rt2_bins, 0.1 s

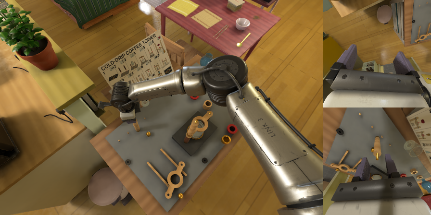R 525 43 200, 0 0 -100, 99 -12 0, 40. L 331 498 570, 0 0 -100, 0 -100 0, 94. Base. Head -15 63. Camera 221 -16 840, 43 -11 -89, -25 -97 0

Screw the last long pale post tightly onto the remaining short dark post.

0 128 128 126 128 128 128 146 128 128 128 128 128 128 0 128 128 128 128 128
